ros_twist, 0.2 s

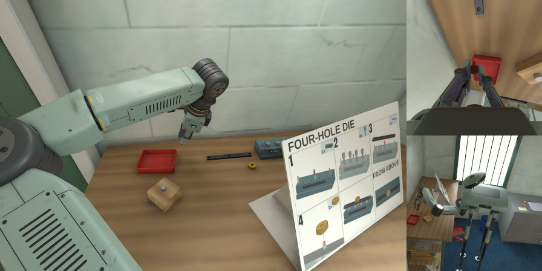R 720 67 997, 30 31 -90, -95 5 -30, 13. Base. Camera 243 0 1353, 81 1 -59, 1 -100 0

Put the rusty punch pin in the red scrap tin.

twist: {linear: {x: -0.030, y: 0.228, z: -0.059}, angular: {x: 0.23, y: -0.13, z: -0.07}}
gripper: {position: 0.000}
cmd_vel: {linear: {x: 0.000, y: 0.000}, angular: {z: 0.00}}
